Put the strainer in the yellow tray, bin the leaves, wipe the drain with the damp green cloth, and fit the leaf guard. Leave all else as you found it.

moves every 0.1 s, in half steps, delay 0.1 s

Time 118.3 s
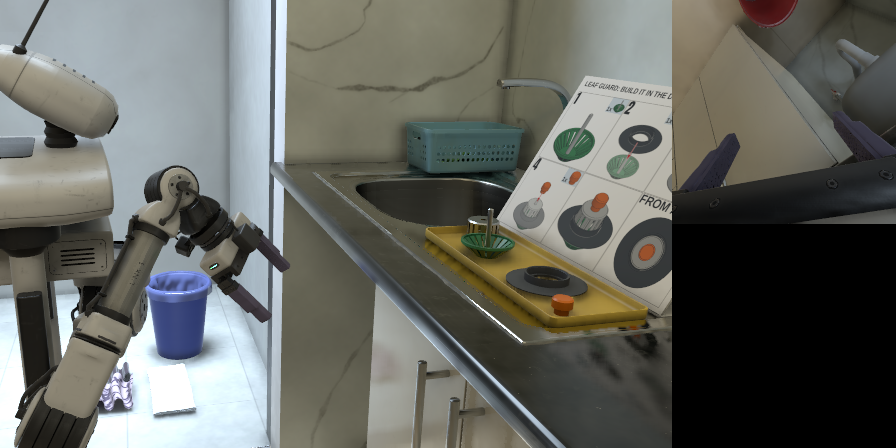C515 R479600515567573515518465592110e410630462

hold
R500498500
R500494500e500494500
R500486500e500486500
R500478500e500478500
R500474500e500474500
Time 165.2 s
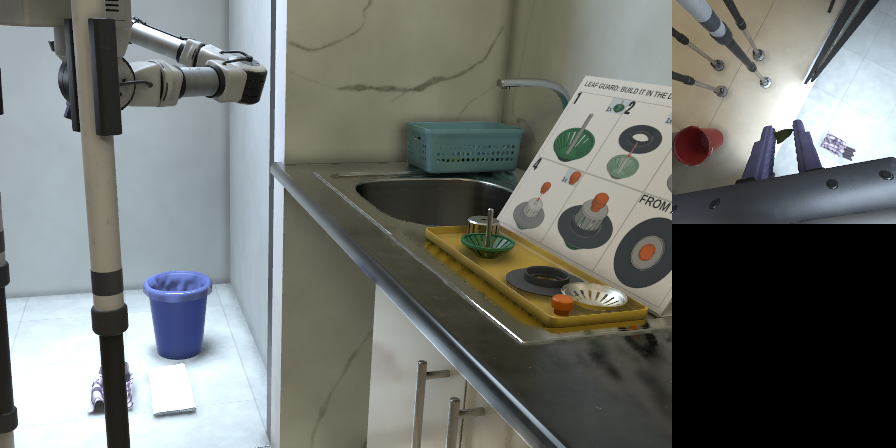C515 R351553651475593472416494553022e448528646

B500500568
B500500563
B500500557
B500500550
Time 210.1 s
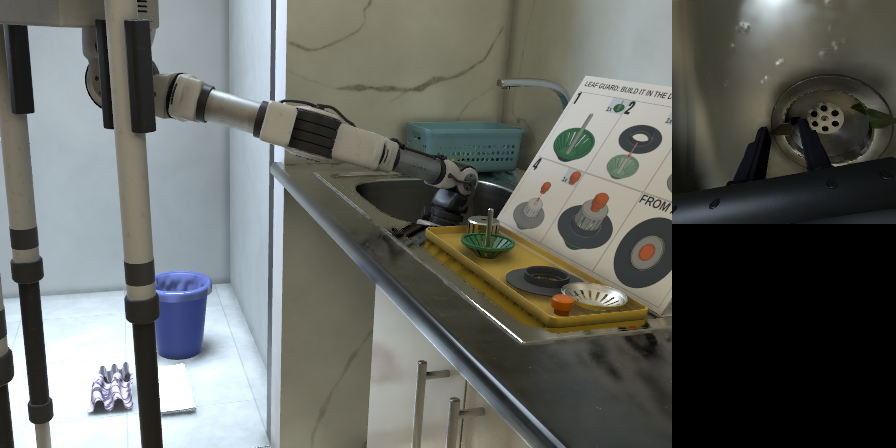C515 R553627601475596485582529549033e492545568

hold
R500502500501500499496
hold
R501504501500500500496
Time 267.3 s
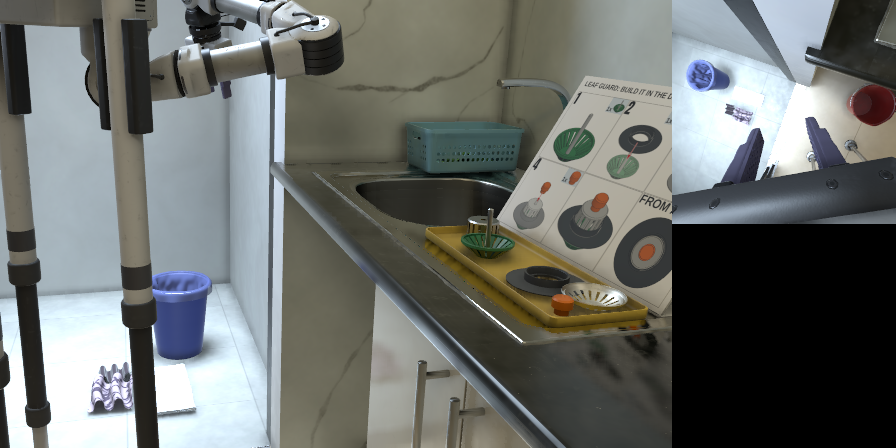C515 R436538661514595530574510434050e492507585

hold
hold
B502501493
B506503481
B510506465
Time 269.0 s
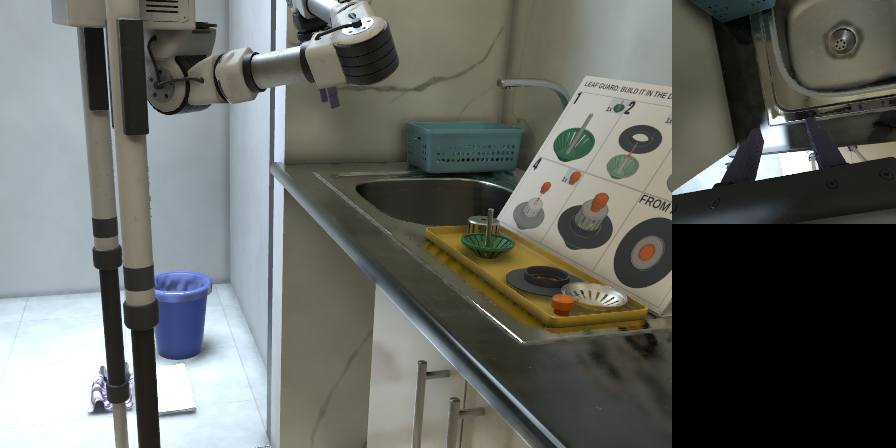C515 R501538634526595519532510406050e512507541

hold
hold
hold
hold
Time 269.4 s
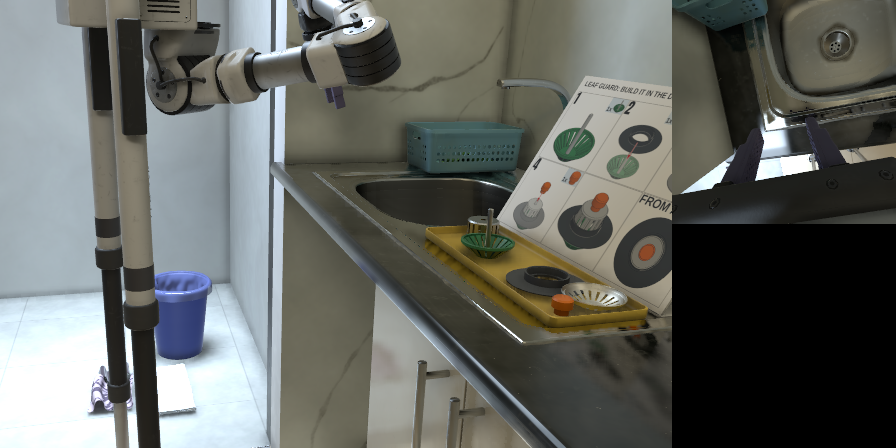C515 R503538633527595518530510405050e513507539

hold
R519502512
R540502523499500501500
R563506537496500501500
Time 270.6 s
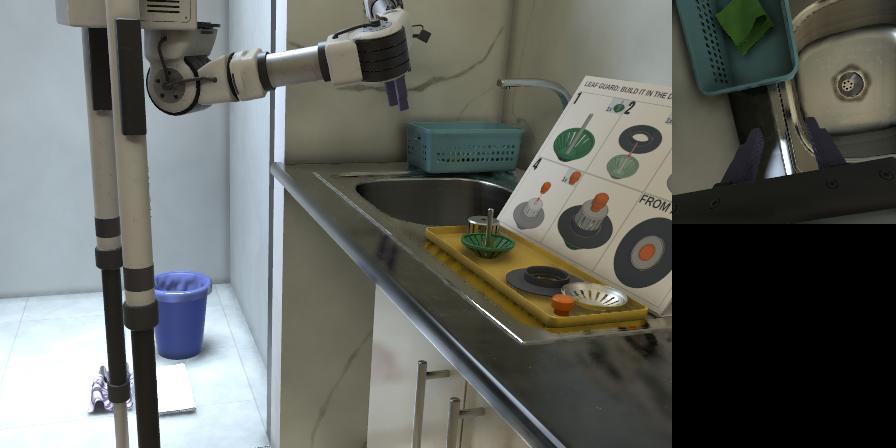C515 R541540655525596512529505405050e519507559

R595506554497500500500e506494573
R596504556497500500500e505498582
R595504557496500498500e500498589
R592506554496500498500e496498593
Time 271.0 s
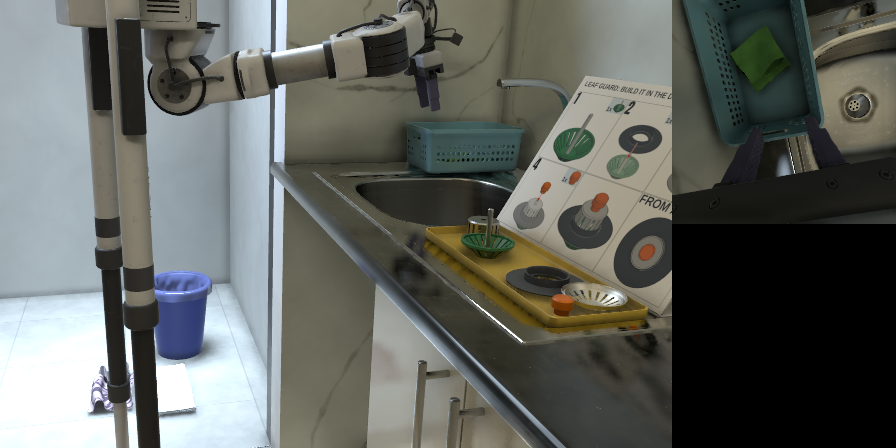C515 R561541666523597509529502404050e521507574

R585502549497500500500e490498593
R568502539497500500500
R548502529
R525500515
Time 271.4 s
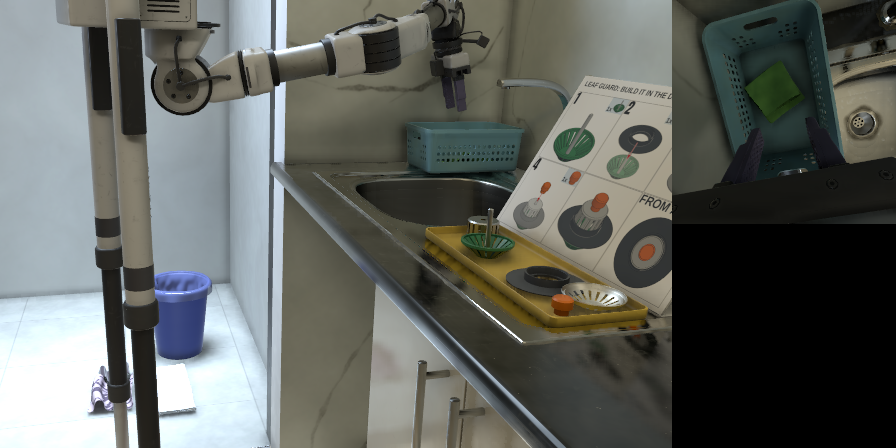C515 R576543675522597507529500404050e519507593

hold
hold
R501500501
hold
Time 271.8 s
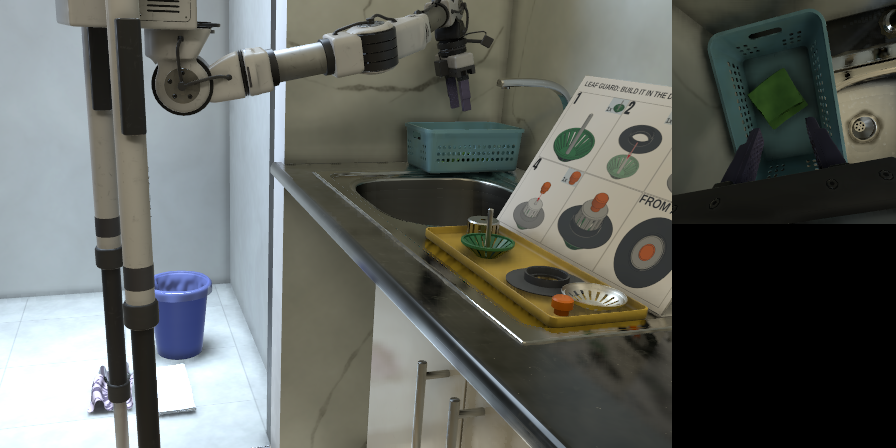C515 R578542676523597507529500404050e519507597

hold
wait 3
R499500499
hold
hold
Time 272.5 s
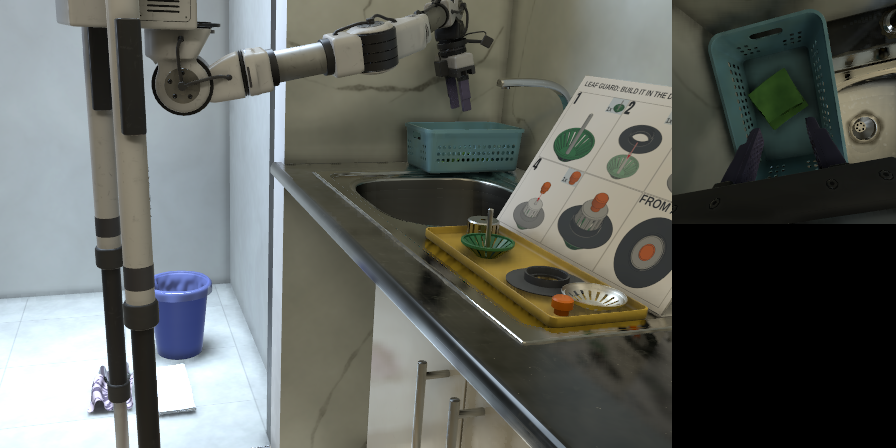C515 R578543676523597507529500404050e519507597

hold
R504518504
R507540507
R511568512
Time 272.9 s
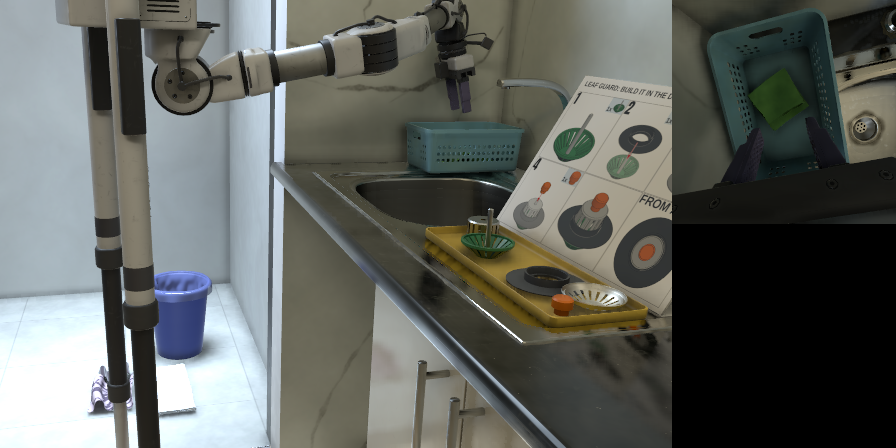C515 R579545677523597507529500404050e519508597

R515582513e504536513
R516586515
R513580515
R509562510
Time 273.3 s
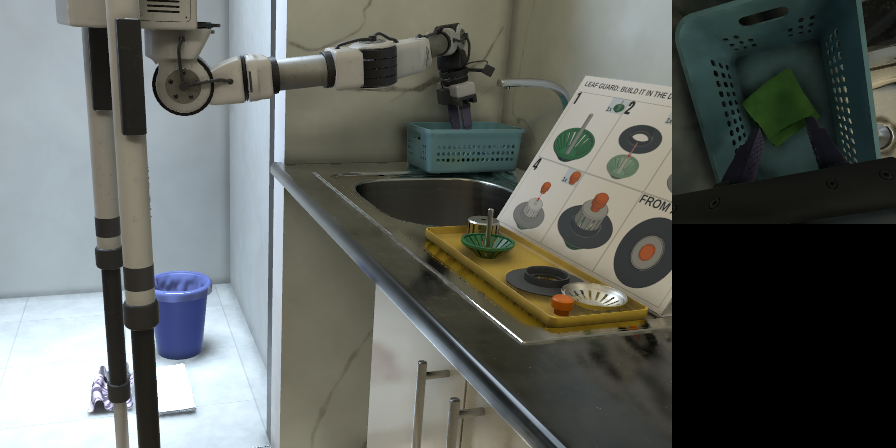C515 R582561679523597507529500404050e519515600

R508546506
R507532505
R505530506
R505526506
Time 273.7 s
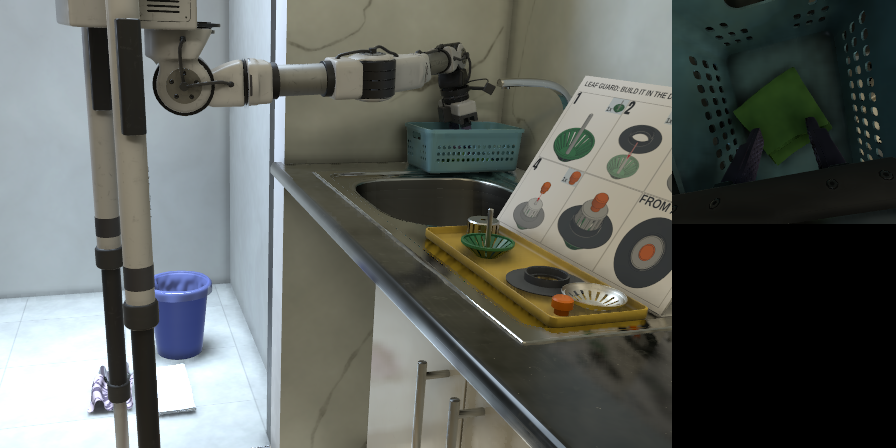C515 R583570681523597507528500404050e519521602

R506524503
R504516502
hold
R500500500
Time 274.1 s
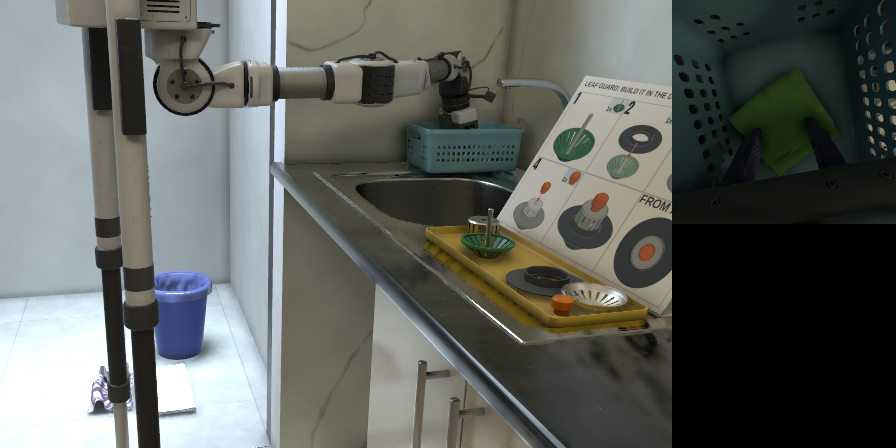C515 R584575681523597507529500404050e519524604

hold
R500500500500500500490
R500502500500500500490
R500504500500500500490
R501506501
R501508501500500500490
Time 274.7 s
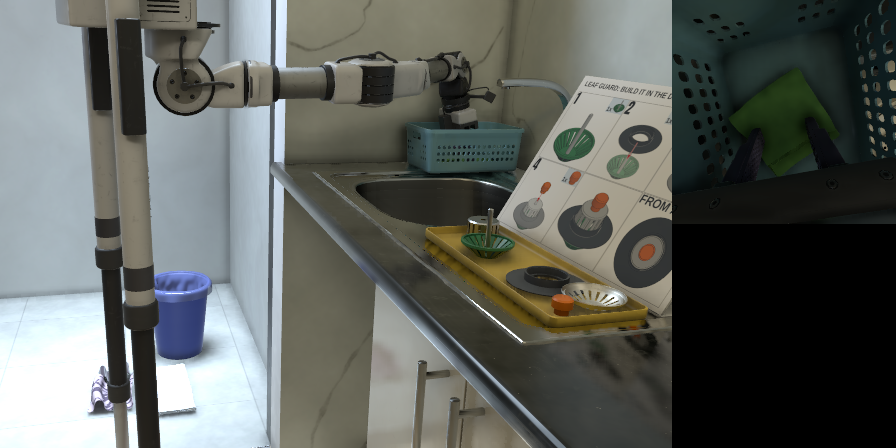C515 R584575681523597507529500404042e519524603

R501508501
R503508500500500500490
R501508501500500500490
R500508500500500500503
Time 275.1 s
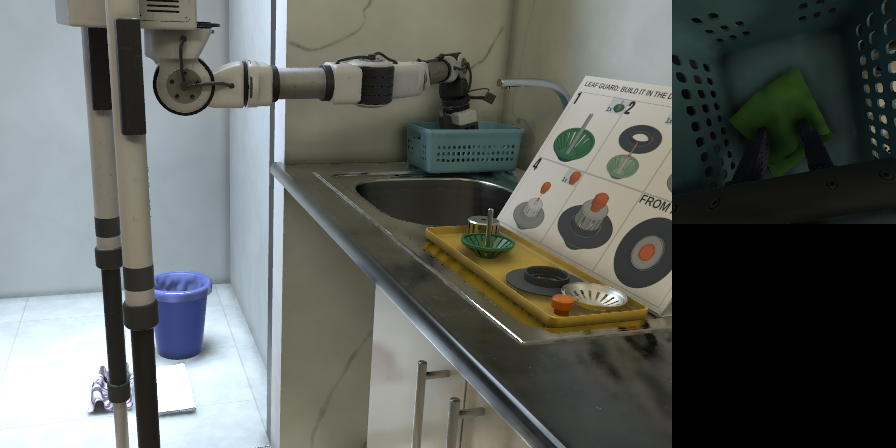C515 R584576681523597507529500404031e518524604

hold
R500508500500500500494
hold
hold
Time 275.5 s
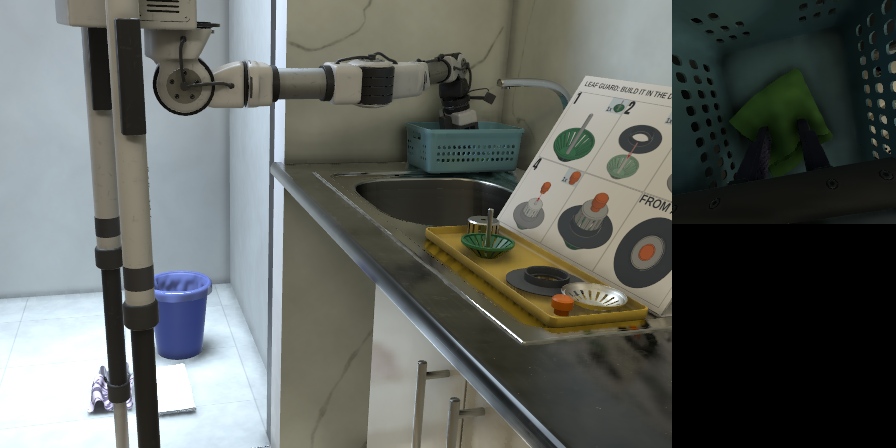C515 R584576682523597507529500404034e519524604

hold
hold
hold
R501510501500500500490
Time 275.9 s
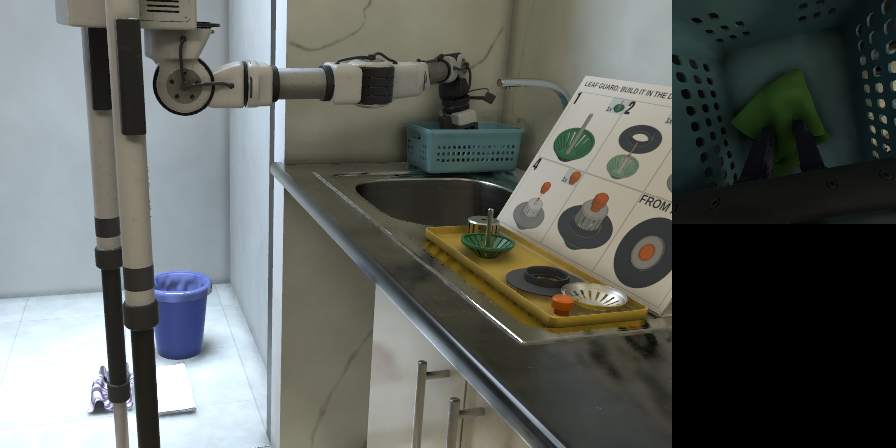C515 R584576681524597507529500404025e519524604

R501508501500500500490
R500508500500500500493
hold
R501510499500500503493
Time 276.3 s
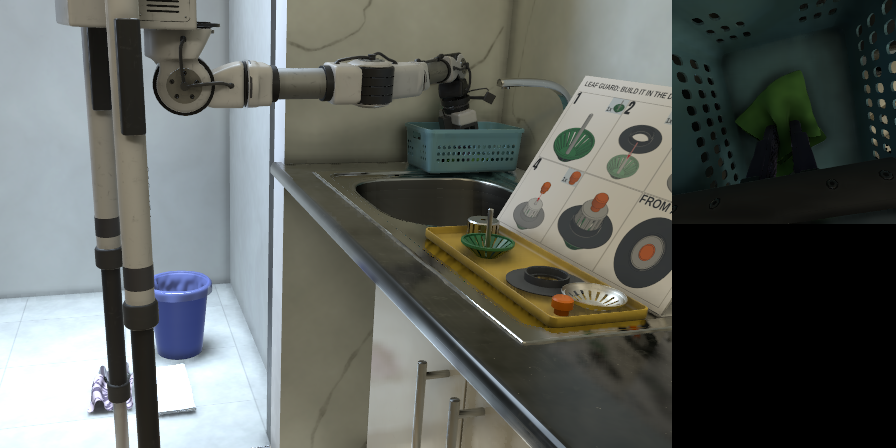C515 R584576682524597507529500404016e519524604

hold
R500508500500500500494
R500508500500500500494
R500510500500500500495
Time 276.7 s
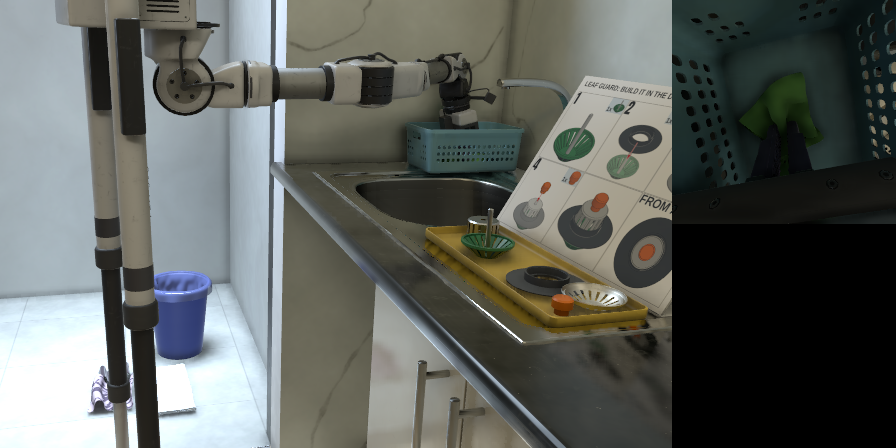C515 R584576682523597507529500404010e519524604

R500510500500500500495
R501510499500500500495
hold
hold
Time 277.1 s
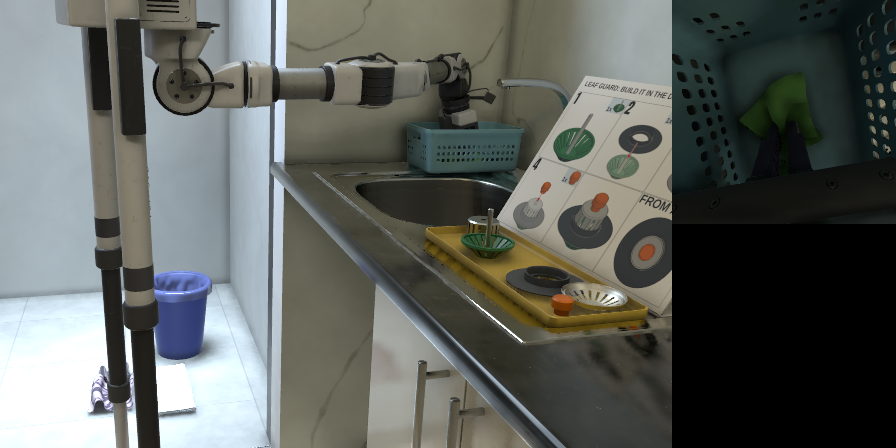C515 R584576682524597507529500404009e519524603

R496482498
R490460492
R485428489499502501500
R481406485
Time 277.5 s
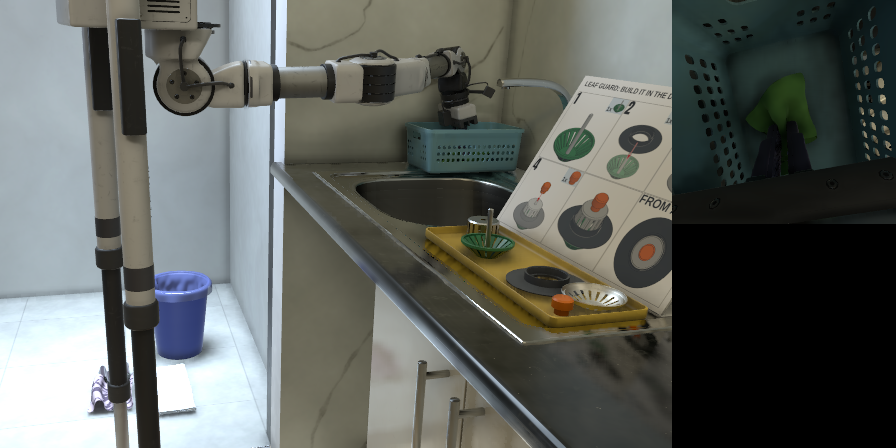C515 R583570681523597507529500404009e519523602

R477392486e499440484
R477394480
R475398469
R468412453
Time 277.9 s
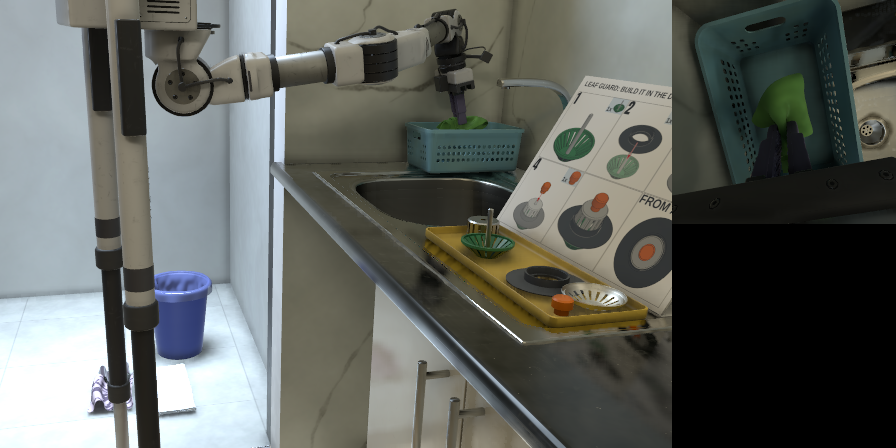C515 R578549677523597507529500404009e519512598

R464442427
R459474407500500500500e510488383
R458496395501500499500
R457504393
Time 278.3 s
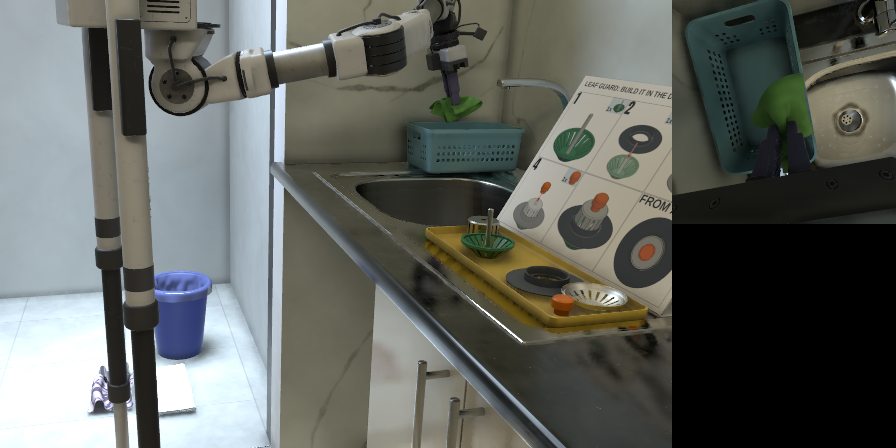C515 R571538662525597507529500404009e521507581

R460514393
R464524395500502500500
R469538398e478524390
R476550403
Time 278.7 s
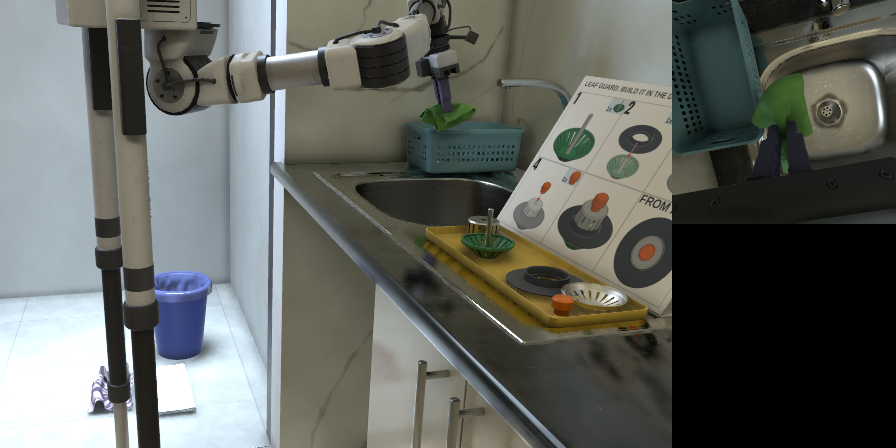C515 R563541640526596508528500404009e519510556

R483566410
R490578417
R495586426
R502592434e469552436
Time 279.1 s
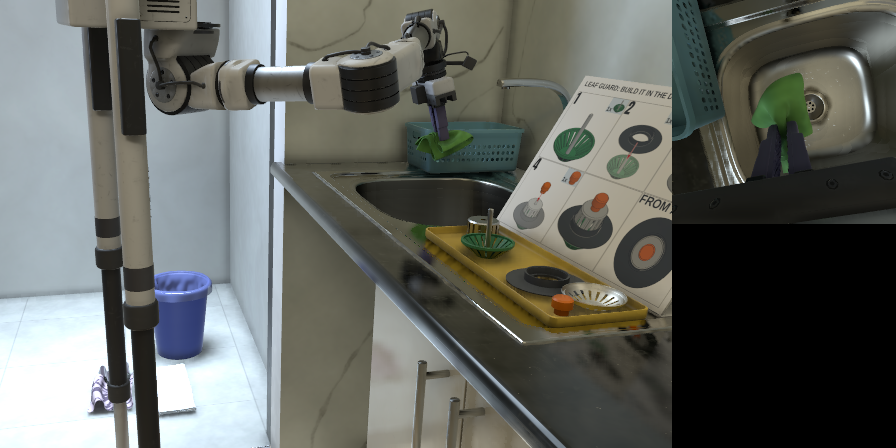C515 R560555622526596507528500404009e514518537

R507598445500498500500
R512602454
R517606468e481554476
R524608478e488550490
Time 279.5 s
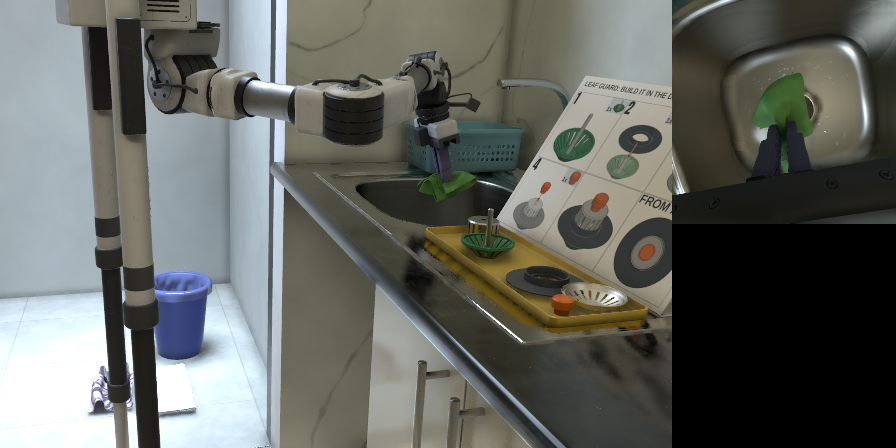C515 R562575611526596508529500404009e508530526

R527608489e494550503
R530608494e499552514
R531606501500500500500e502550520
R531606504e503550524
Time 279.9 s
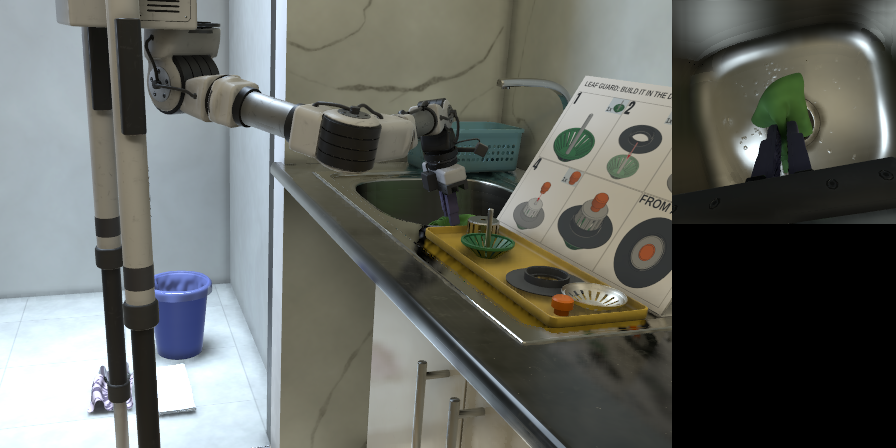C515 R568598609525596507529500404009e506541526

R528598504e503544524
R527586503
R520564504
R513548502
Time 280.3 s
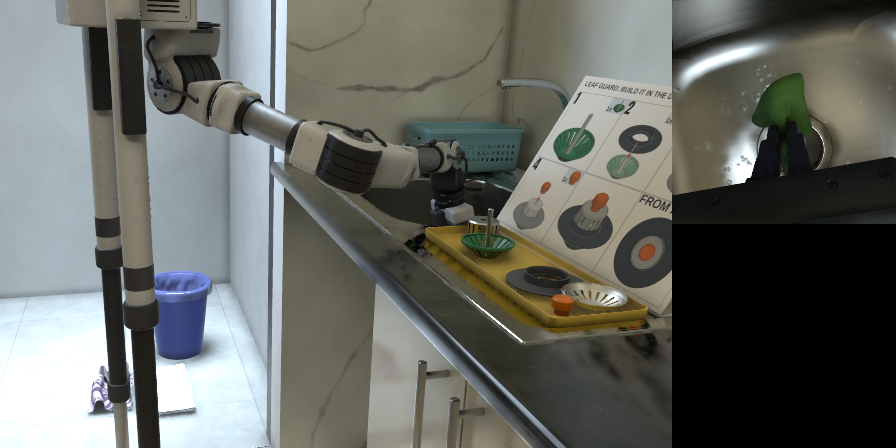C515 R574617609525596507529500404009e507550531

R507536502
R506530500
R504520502
hold
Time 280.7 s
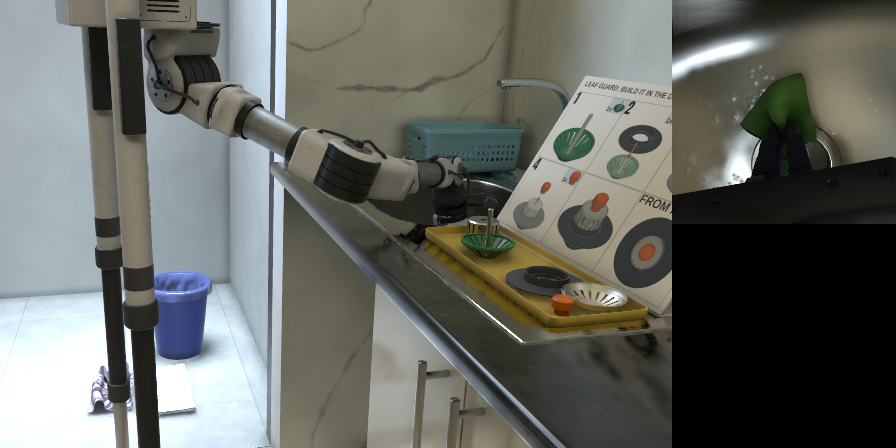C515 R575624610526596507529500404009e507554533

hold
hold
hold
R491506519
R477504537500500503500e510498517
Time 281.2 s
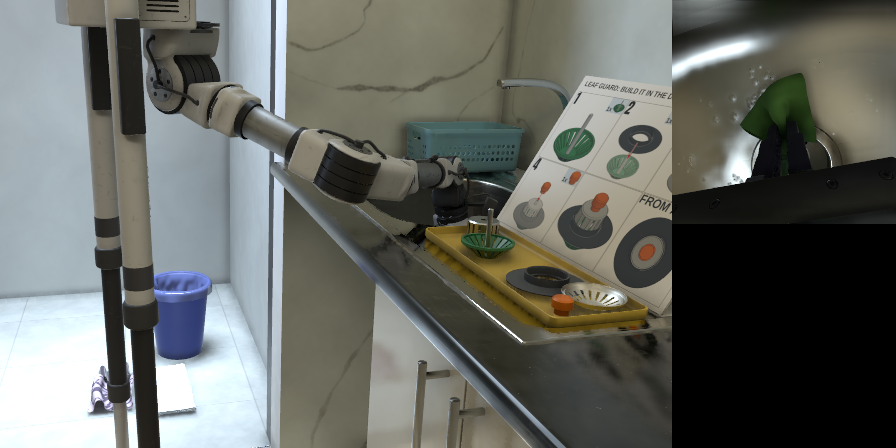C515 R575624610526596507529500404009e507555534

R461506546498500507500e512500522
R449504539498500510500e510502520
R436504528497500514500e504504510
R432504511495502515500e500502500
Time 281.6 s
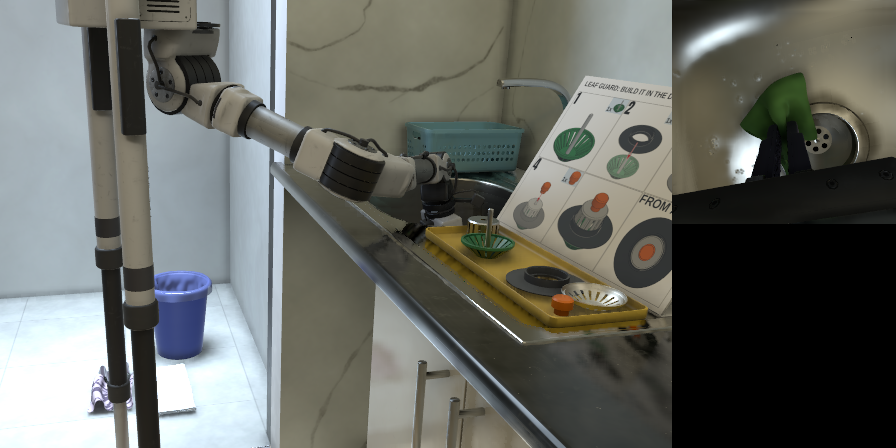C515 R567624618522597506529500404009e509555537

R431504492495502518500e492500485
R433502474495500518500
R444502456495500518500
R457502447495500515500
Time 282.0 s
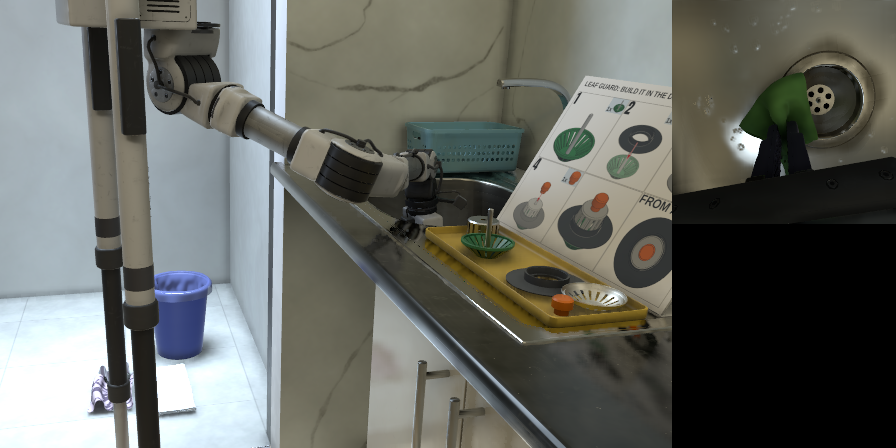C515 R554624616511599503529499404009e507554535

R476502438498502513500
R492502434497502508500
R509502435498500504500e478490464
R523502439500500500500e482488468
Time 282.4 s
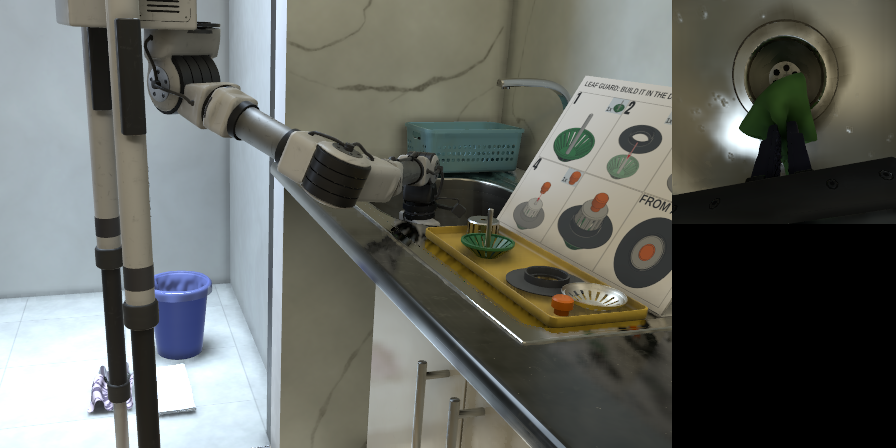C515 R550624603504600501528500404009e502555527

R539502448502500496500e486490475
R552502459502500490500
R563502475503500486500
R567502490505502485500
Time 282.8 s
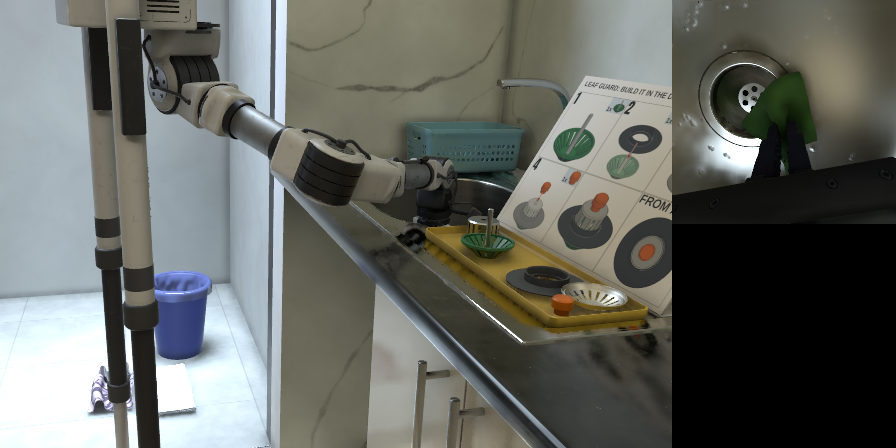C515 R558624594508600502529500404009e499553521

R569502510504500483500
R562504527504500483500e519502526
R550504543504500483500e521504532
R540504556505500485500e522506536
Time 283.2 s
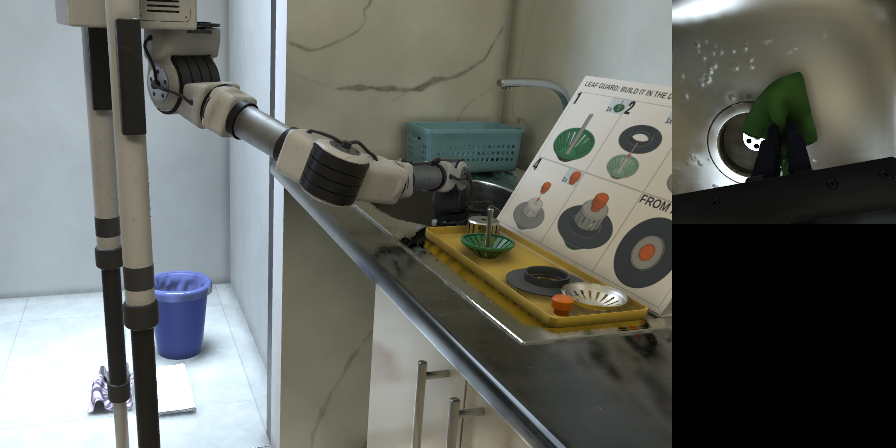C515 R571624597519598505529500404009e501553525

R522504563503500489500e522510539
R505504565503500494500e521508538
R488504565e518506535
R474504561501500501500e515506532
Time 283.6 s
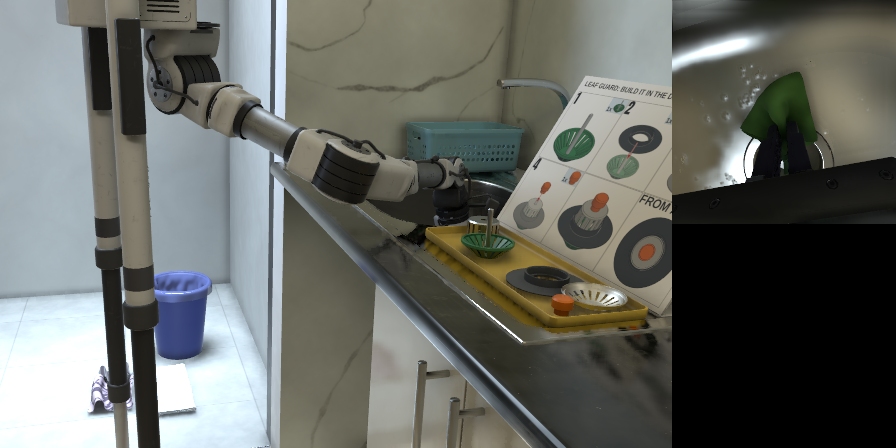C515 R575624609525597507529499404009e506554532

R457504550498500507500e512506525
R444504537497502511500e508504517
R435504521497502514500e501502504
R430504504496500517500
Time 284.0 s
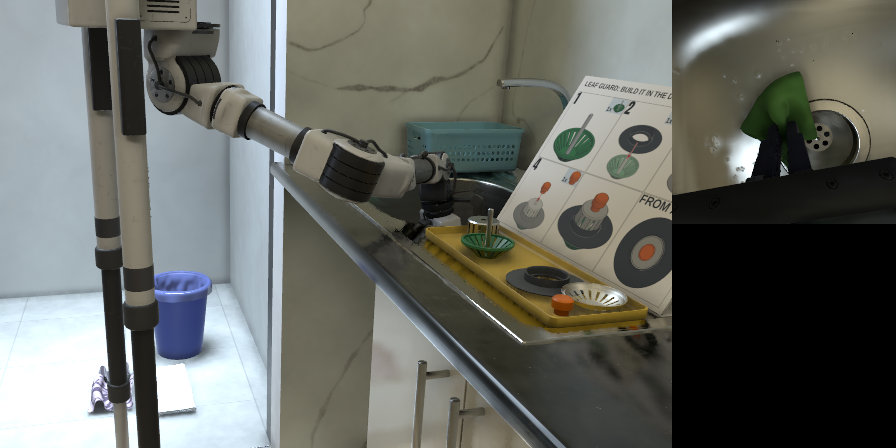C515 R566624618521598505528499404009e508555537

R433502483495500518500
R439502466495500518500
R453502451495500515500
R467502440497500514500
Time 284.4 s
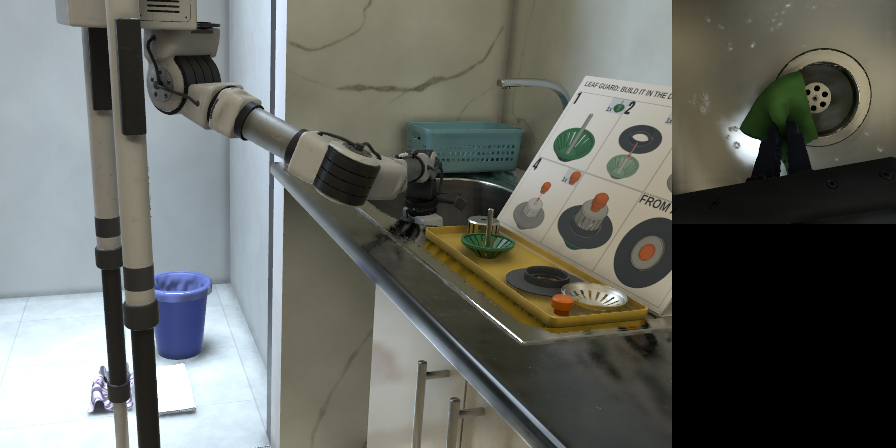C515 R554624614510599503529500404009e506556534

R486502434497502511500e477488456
R503502432
R523502439500500500500
R538502447502500496500
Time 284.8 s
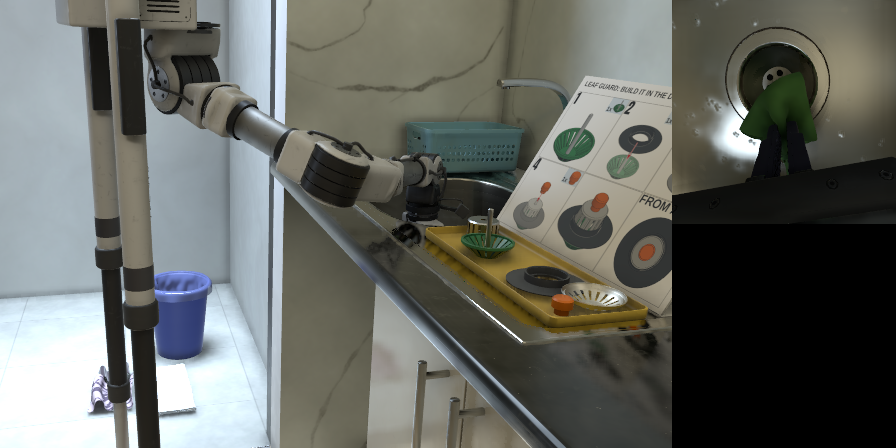C515 R552624601505600501529500404009e502554525

R551502461502500490500
R561502475502502487500
R567502496504500483500e508496509
R567502515505500482500e515500519
